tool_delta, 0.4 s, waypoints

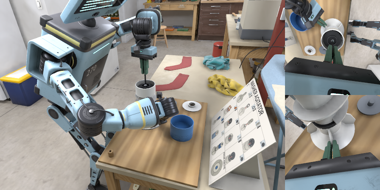R 24 623 796, -29 75 60, 90 0 43, 5. L -9 389 869, 0 100 0, -84 0 54, 6. Camera 1443, -3 51 86, 100 5 0

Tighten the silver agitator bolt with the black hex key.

R500500500501500499495 L500501500500501392494
